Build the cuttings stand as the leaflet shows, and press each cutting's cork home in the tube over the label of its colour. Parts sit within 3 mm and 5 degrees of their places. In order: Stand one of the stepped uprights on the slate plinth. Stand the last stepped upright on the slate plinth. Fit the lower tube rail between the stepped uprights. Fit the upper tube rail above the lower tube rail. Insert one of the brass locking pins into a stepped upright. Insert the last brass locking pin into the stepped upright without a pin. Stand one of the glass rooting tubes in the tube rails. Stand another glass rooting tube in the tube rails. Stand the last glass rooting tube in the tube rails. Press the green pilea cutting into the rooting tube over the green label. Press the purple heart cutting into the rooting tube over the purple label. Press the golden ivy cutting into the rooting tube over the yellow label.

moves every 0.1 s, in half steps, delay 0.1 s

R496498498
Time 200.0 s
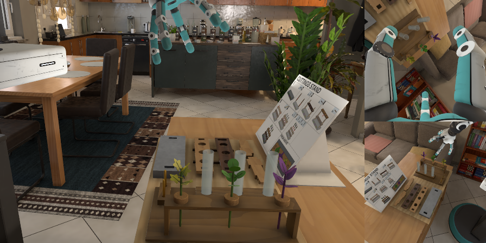C519 R503516426544586474498472404158t500410647i585472647m553573647r447573647l415472647e388410431

B501504505
B505515517
B509530532
B513543546
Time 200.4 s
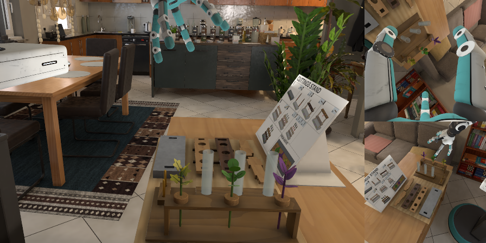C519 R505515432545586476502473404158t500410647i585472647m553573647r447573647l415472647e390410434

B515552555
R502500505 B516556560
B515555560
B513549554
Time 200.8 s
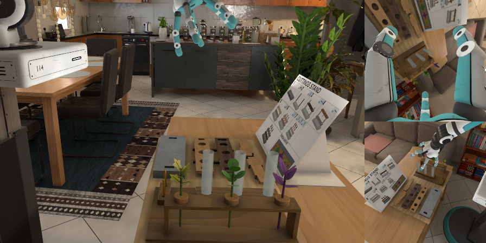C519 R517516477548586483517472406158t500410647i585472647m553573647r447573647l415472647e402410456

B511539543
B508525529
B503511513
hold
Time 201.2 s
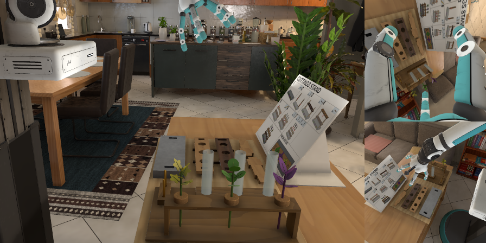C519 R520516507550586489528472408158t500410647i585472647m553573647r447573647l415472647e408410476

hold
hold
hold
hold
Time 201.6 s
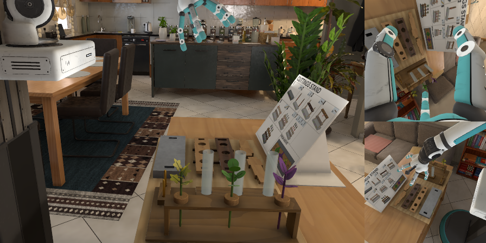C519 R519515505550586489528472408158t500410647i585472647m553573647r447573647l415472647e408410476

hold
hold
R497498497t500502499i499500499m500500499r500500499l501500499
Rt500506501i492503502m492489504r508489504l513504504
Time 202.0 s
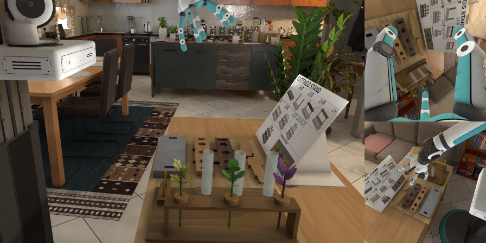C519 R520516506550586489528472408158t500410647i585472647m553573647r447573647l415472647e408410476

Rt500508502i491503502m489486505r511486505l517506505
Rt500509502i490503502m489486504r511486504l517506504
Rt500507501i492503501m489485503r511485503l517506503
Rt500506501i493502501m490485502r509487502l517506502
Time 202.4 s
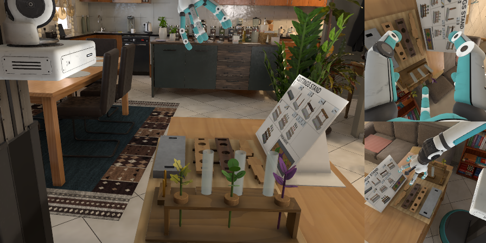C519 R520516506550586489528472408133t500420648i575476649m542558651r458558651l432478651e408410476

Rt500507501i493502501m490485501r507489501l517505501
Rt500507500i494502500m490485500r505493500l517505500
Rt500507500i495502500m489486499r503495499l517505499
Rt500508499i495502500m489486498r503496499l517506498
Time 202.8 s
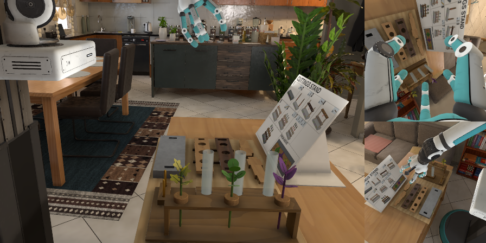C519 R520516506550586489528472408102t500429649i567478649m530540652r467546652l453485652e408410476

Rt500509498i495502499m491489497r503497498l514505497
Rt500509498m494492497r503497498l509503497
Ri496501498m496494497r503497498l506502497
Rt500502499i496501498m497495497r503496498l505501497
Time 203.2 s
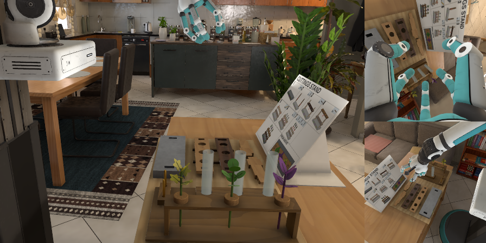C519 R520516506550586489528472408080t500440647i561480648m519527649r471541650l469490649e408410476

R497498497i496501499r503496498
R497496497r503496498
R497496497r502497498
hold
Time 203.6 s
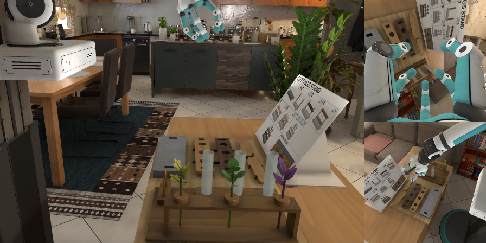C519 R519515506550586489528472408072t500441646i557481647m517523647r474536648l472491647e408410476

hold
R510520483500498504500
R523544469500496509500
R534564459501494512500
R540572452500494513500
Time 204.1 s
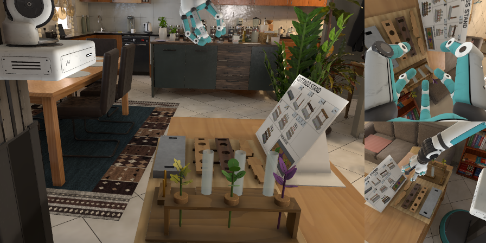C519 R522520503547588490530473408071t500441646i557481647m517523647r475535647l472491647e412411477

R541578449501494516500
R542578447502492514500
R542578447502492514500
R539578448500492513500
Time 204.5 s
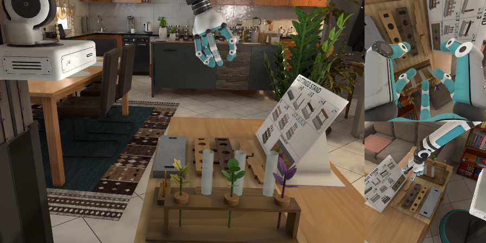C519 R530537493538592493537478410071t500441646i557481647m517523647r475535647l473491647e429415479

R539578448500492515500
R541578449500494515500
R541580449502494514500
R541580449502492514500
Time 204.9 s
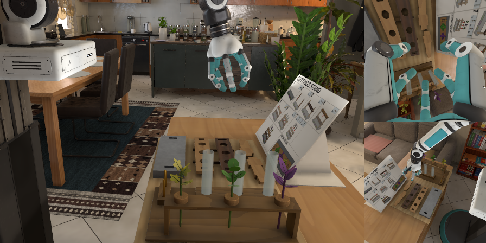C519 R539554482527596495544484412071t500441646i557481647m517523647r475535647l473491647e447425477

R541578449500492513500
R541578449500494513500
R539578448502494514500
R539578448502492514500
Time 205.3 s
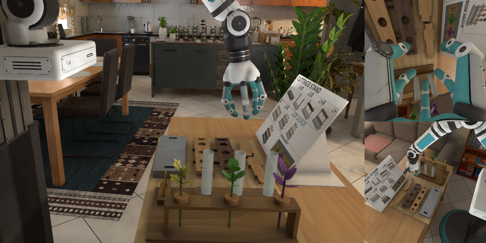C519 R548571471516599498550490414071t500441646i557481647m517523647r475535647l473491647e463439472

R541578449500492513500
R540580452500494513500
R534582459499494511500
R527582466500494509500
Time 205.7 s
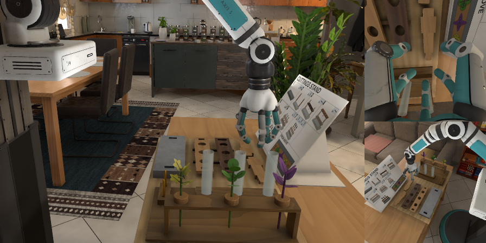C519 R556589460504600500555497417071t500441646i557482647m517523647r475535647l473491647e476459466

R514572480
R503556493
R498528499
R498508499
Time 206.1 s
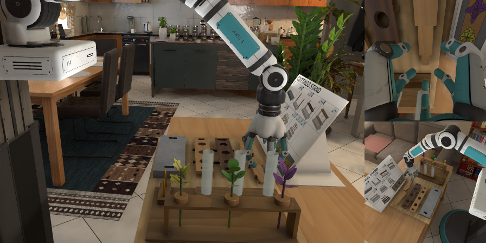C519 R560605456500600500558501418071t500441646i557481647m517523647r475535647l473491647e482476463

R498498499500500500500
hold
hold
hold
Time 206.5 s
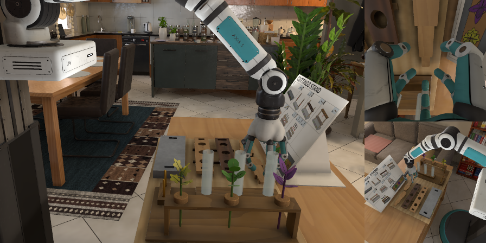C519 R560606456500600500558500418071t500441646i557482647m517523647r475535647l473491647e482477463

hold
hold
R500496500
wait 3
R497524503
R496546505
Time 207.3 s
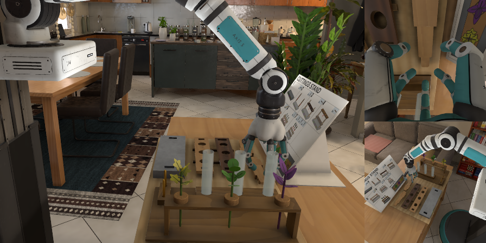C519 R560606456500600500558500418071t500441646i557481647m517523647r475535647l473491647e483477463

R497550503
R498534499
R496518498
hold
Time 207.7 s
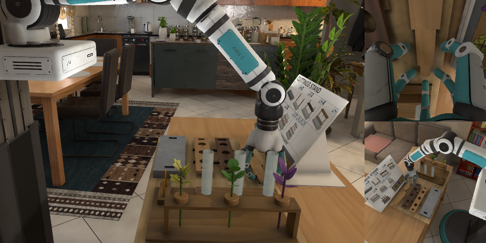C519 R560615457500600500558500418071t500441646i557481647m517523647r475535647l473491647e484484463

hold
R498498499
Rm496495501l506502501
hold
Rm496495500l506502500
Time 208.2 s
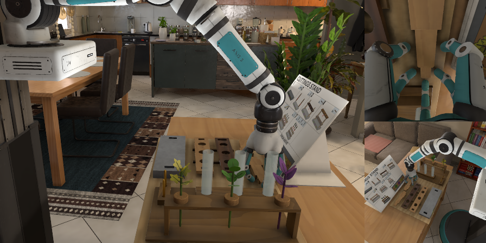C519 R560616457500600500558500418070t500441646i557481647m516522647r475535647l474491647e484485463

Rm496495500l506503500
Rm496495500l506503500
Rm496495500l506503500
Rm497494500l506502500
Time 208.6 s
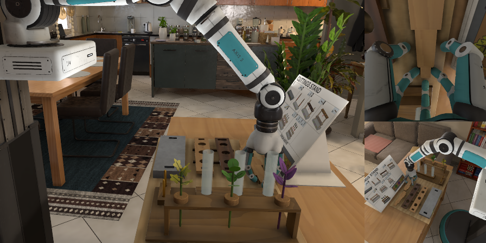C519 R560616457500600500558500418065t500441646i557481647m511516648r475535647l481494648e484485463

R498500499500502500500m497494500l506502500
hold
Rm496495499l506502499
Rm495494499
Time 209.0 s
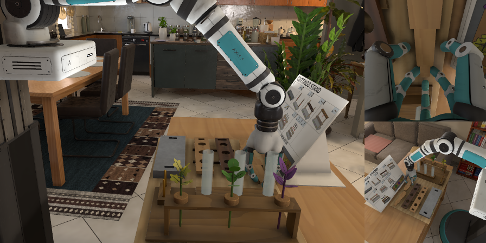C519 R560615457500600500557500418063t500441646i557482647m511514650r475535647l483494650e484484463

hold
hold
R496478505
R495450511500500500500l507503497
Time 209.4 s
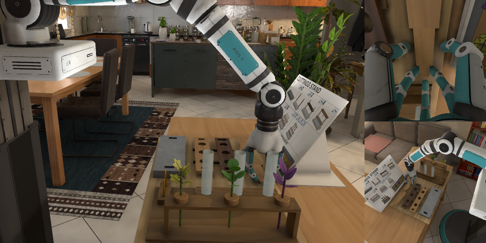C519 R560615457500600500557500418062t500441646i557482647m510512651r475535647l482493651e484484463

R498426519l507504497
R495422524l508504497
R498420534m495495498
R498422543l508504497
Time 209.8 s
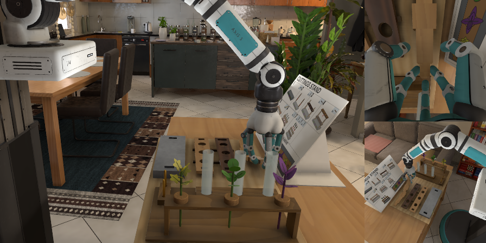C519 R560600461500600500557500418063t500441646i557481647m511512652r475535647l484493651e482473466

R499428555
R498432561
R498426561
R492420551
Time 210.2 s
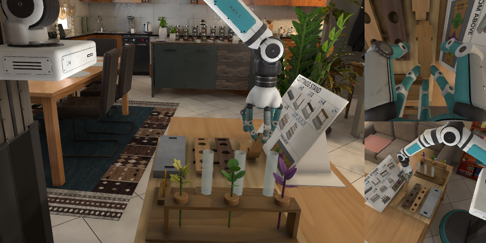C519 R560585473500600500557499418063t500441646i557481647m511513653r475535647l485494651e478463471

R463424527496500500500
R435436503491500500500
R407458486487500500500
R395478478484500501500
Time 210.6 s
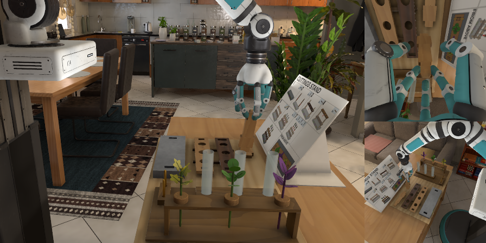C519 R551571478501600495557495418063t500441646i557481647m511513653r475535647l485493651e471449476

R390490476482500501500
R391492474482500501500
R390490476482500501500
R390490476484500501500
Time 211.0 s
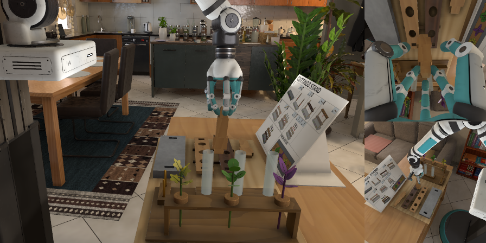C519 R528569474501598482557485419063t500441646i557481647m511513653r475535647l485493651e459435477

R390490476484500501500
R390492476482500501500
R392492477481500502500
R400496478484502501500
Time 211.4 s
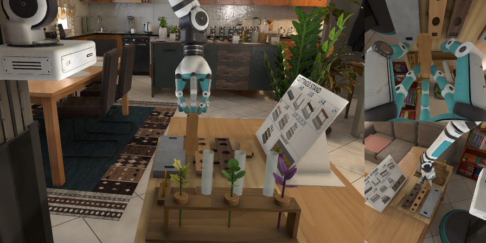C519 R505567469501595470557475422063t500441646i557481647m511513653r475535647l485493651e447425479

R424510483488502501500
R450522488493500501500
R477518494
hold
